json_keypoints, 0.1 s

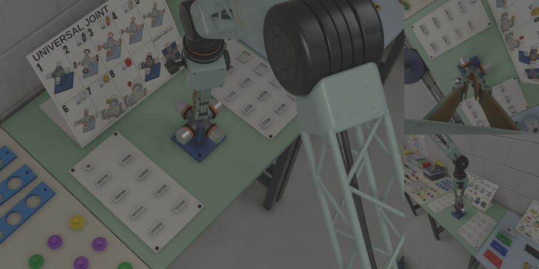R 810 -360 150, 0 0 -100, 81 -59 0, 12. Base. Camera 293 255 1359, 33 -40 -86, -74 -68 3
{"arm": {"points": [810.4, -359.6, 269.7, 797.1, -350.2, 149.7, 823.0, -369.2, 149.7]}, "base": [0.0, 0.0, 0.000]}

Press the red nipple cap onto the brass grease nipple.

{"arm": {"points": [810.4, -359.6, 269.7, 791.8, -345.3, 149.7, 830.1, -373.3, 149.7]}}
